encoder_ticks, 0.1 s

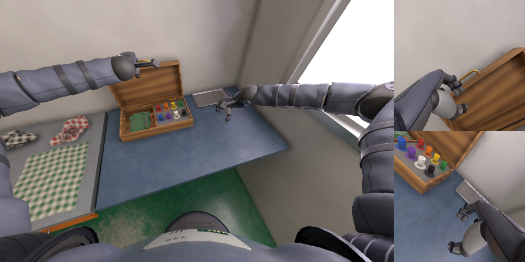R joints 96 37 -117 91 69 -36 43, 623 -139 94, 0 0 -100, 90 44 0, 57, tips 15 11 124, 24 83 125, 6 83 125, -10 41 66, -21 39 59. L joints 100 46 -102 97 26 -68 88, 712 274 289, 51 17 -84, -80 -26 -54, 23, tips 15 -28 125, 24 -66 125, 6 -66 125, -10 -40 66, -22 -39 60. Torso joints 687. Base. Head 0 52. Camera 126 0 592, 62 0 -78, 0 -100 0
3145,2471,719,3084,2830,1639,2535,57,15,11,124,24,83,125,6,83,125,-10,41,66,-21,39,59,3183,2574,889,3153,2341,1277,3044,23,15,-28,125,24,-66,125,6,-66,125,-10,-40,66,-22,-39,60,687,0,0,2048,2047,2635

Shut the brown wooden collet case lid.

3145,2470,719,3084,2830,1638,2536,56,15,11,124,23,83,125,6,83,125,-10,41,65,-21,39,59,3177,2561,898,3144,2252,1273,3078,23,15,-28,125,24,-66,125,6,-65,125,-10,-40,66,-21,-39,59,686,0,0,2048,2047,2635
